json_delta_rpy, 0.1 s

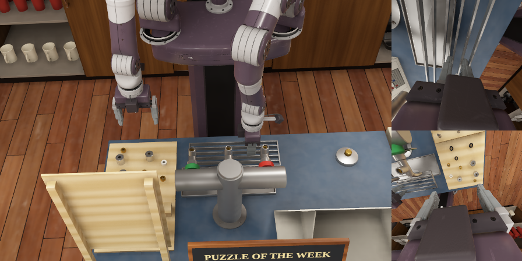R 322 -256 303, -1 0 -100, 0 -100 0, 94. L 268 92 74, -1 1 -100, -100 1 1, 24. Base. Camera 1235 -33 1326, -64 -4 -76, 0 100 -5

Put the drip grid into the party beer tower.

{"left": {"grip": 0.00}}
